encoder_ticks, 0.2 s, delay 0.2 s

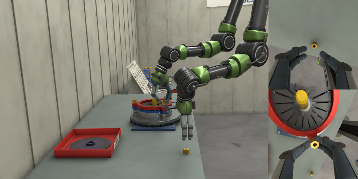R joints -36 19 72 -8 -58 -164, 529 94 139, -10 -3 -99, -92 -38 11, 11, tips 0 -13 144, 12 12 145, -12 17 146. L joints 37 6 79 31 -102 64, 424 419 81, -1 8 -100, 15 -99 -8, 34, tips 0 26 146, 12 -26 146, -12 -25 146. Torso joints 841. Base. Camera 437 1609 519, 15 -97 -20, -99 -14 -6
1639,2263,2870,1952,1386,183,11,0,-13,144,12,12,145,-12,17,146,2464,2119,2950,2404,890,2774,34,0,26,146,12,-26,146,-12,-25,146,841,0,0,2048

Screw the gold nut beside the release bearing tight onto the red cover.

1640,2264,2845,1951,1413,187,0,0,5,135,12,-1,139,-12,-2,138,2464,2119,2950,2404,890,2774,34,0,26,145,12,-26,147,-12,-26,146,841,0,0,2048
